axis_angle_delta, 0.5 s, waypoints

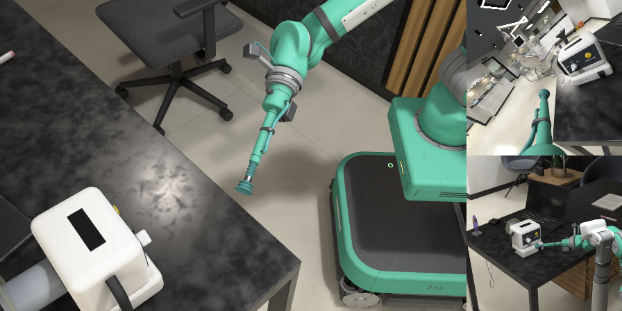R 590 429 186, 30 91 -28, 75 -41 -51, 40. Camera 584 903 863, 3 -63 -78, -100 -4 0

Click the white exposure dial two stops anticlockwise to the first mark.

position: 12.4 3.8 -3.7; rotation: 0.37 -0.30 -0.88 35.0
